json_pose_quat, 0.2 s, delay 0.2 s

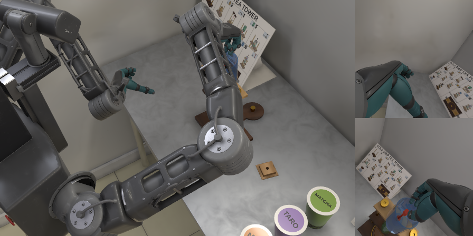R 640 -122 1182, 4 -1 -100, 100 -7 4, 18, tips 15 30 125, 24 63 125, 6 64 125, -10 40 66. L 466 83 1068, 80 -16 -58, -20 -98 0, 96, tips 15 13 123, 21 -105 124, 4 -107 126, -12 -107 122. Base. Camera -66 -686 2010, 41 47 -78, 68 -73 -8
{"right": {"position": [0.640, -0.122, 1.182], "rotation": [0.017, 0.732, 0.681, 0.010], "gripper": 0.018, "thumb": [0.015, 0.030, 0.125], "index": [0.024, 0.063, 0.125], "middle": [0.006, 0.064, 0.125], "ring": [-0.010, 0.040, 0.066]}, "left": {"position": [0.466, 0.083, 1.068], "rotation": [0.045, 0.885, -0.092, 0.455], "gripper": 0.096, "thumb": [0.015, 0.013, 0.123], "index": [0.021, -0.105, 0.124], "middle": [0.004, -0.107, 0.126], "ring": [-0.012, -0.107, 0.122]}, "base": [0.000, 0.000, 0.000]}

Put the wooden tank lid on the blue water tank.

{"right": {"position": [0.634, -0.158, 1.182], "rotation": [0.018, 0.753, 0.657, 0.010], "index": [0.024, 0.064, 0.125], "middle": [0.006, 0.063, 0.125]}, "base": [-0.002, -0.007, 0.061]}
